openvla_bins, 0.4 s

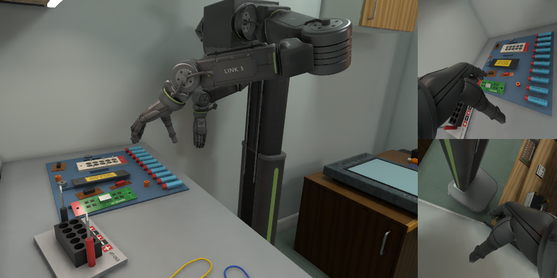R -43 -6 1381, -20 58 79, 17 82 -55, 81, tips 13 -10 103, 18 89 104, 3 90 105, -11 90 102, -24 88 86. L -139 -2 743, -1 89 47, 99 8 -13, 81, tips 13 10 103, 18 -89 104, 3 -90 105, -11 -90 102, -24 -88 86. Base. Camera 1285, 3 -95 -31

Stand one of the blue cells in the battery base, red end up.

130 128 127 128 128 128 255 128 128 128 128 128 128 128 128 128 128 128 128 128 128 128 131 128 127 128 128 129 255 128 128 128 128 128 128 128 128 128 128 128 128 128 128 128 95 176 91
